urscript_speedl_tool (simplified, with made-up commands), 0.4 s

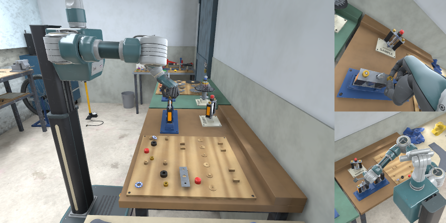R 18 335 986, 0 100 1, 94 1 -34, 1, tips 18 35 106, 19 58 108, 7 43 70, -10 40 62, -21 39 55. Base. Camera 440, 0 38 92, 100 -1 0

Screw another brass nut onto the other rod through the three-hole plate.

speedl(in_tool([0.000, -0.003, -0.001, 0.00, 0.00, 1.02]), a=5)
rq_move(255)
set_thumb([0.000, 0.000, 0.000])
set_index([0.001, -0.004, -0.002])
set_middle([0.000, 0.000, -0.010])
set_ring([0.000, 0.002, -0.011])
set_little([-0.002, 0.002, -0.007])
set_base([0.000, 0.000, 0.000])
